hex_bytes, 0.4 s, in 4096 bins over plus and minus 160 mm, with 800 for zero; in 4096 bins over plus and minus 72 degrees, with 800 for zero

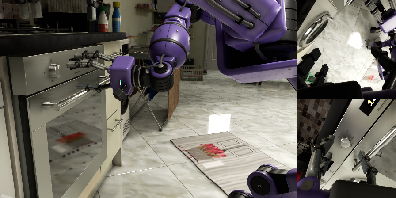R -204 133 780, -98 0 18, 6 94 34, 78. L -180 -16 581, 0 100 0, 68 0 73, 128. Camera 936, 0 26 97, 100 -1 0

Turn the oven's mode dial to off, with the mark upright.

7FF7FB78980080080056A800801800800800800000
